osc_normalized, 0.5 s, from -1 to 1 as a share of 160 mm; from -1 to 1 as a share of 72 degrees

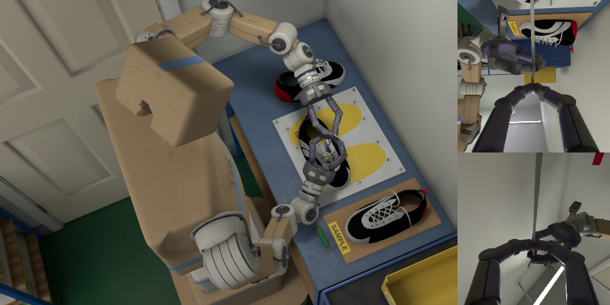R 423 32 197, 67 60 44, -71 70 13, 0, tips 0 -8 132, 0 6 132. L 419 29 231, 1 -95 -30, 100 1 0, 0, tips 0 5 146, 0 -5 147. Base. Camera 51 -580 1660, 5 43 -90, 92 -37 -12

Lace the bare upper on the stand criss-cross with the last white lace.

[0.000, 0.000, 0.000, 0.000, 0.000, 0.000, 1.00, 0.000, 0.027, -0.025, 0.000, -0.047, -0.037, 0.000, 0.000, 0.000, 0.000, 0.000, 0.000, 1.00, 0.000, 0.047, 0.029, 0.000, -0.062, 0.044, 0.000, 0.000, 0.000]
